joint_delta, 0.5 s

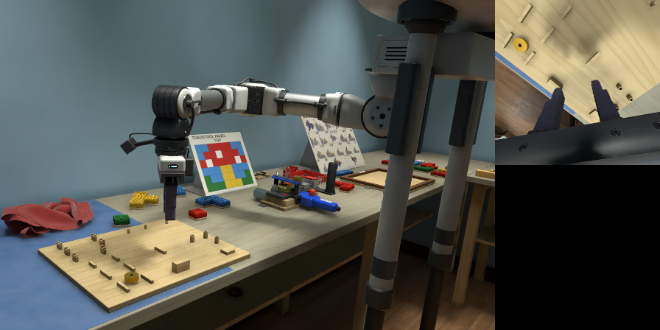R joints -17 91 -90 100 -88 90 55, 440 477 120, 0 -1 -100, 88 -47 0, 40. Torso joints 617. Base. Camera -254 925 397, 71 -68 -20, -68 -73 7

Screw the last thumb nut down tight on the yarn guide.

R341488487325489487275500 B500500500
